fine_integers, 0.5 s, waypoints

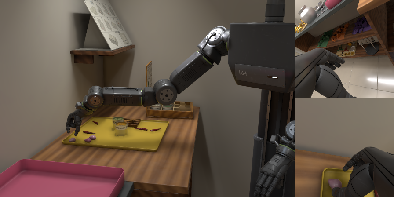R 549 -615 49, 25 4 -97, 16 -99 0, 24, tips 13 14 104, 13 65 105, 5 36 62, -8 34 55, -18 33 50. L 268 149 3, 0 0 -100, -98 18 0, 81, tips 13 10 103, 18 -89 104, 3 -90 105, -11 -90 102, -24 -88 86. Base. Camera 1141 583 521, -63 -74 -24, -76 65 0
54946,-61540,4883,-30859,-2559,-4021,2352,1288,1440,10435,1263,6467,10532,535,3636,6195,-823,3365,5528,-1802,3256,5010,26827,14942,315,-20145,24053,35,8060,1263,1032,10331,1775,-8901,10426,331,-8951,10525,-1056,-9012,10209,-2367,-8787,8574,0,0,0

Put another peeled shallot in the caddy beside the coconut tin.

55030,-61521,1873,-30883,-2573,-4048,2386,1302,1394,10435,1266,6486,10530,532,3637,6206,-830,3416,5516,-1785,3257,5021,26821,14941,315,-20147,24057,21,8060,1261,1031,10331,1776,-8901,10427,331,-8950,10526,-1057,-9014,10209,-2367,-8786,8575,-2,11,4
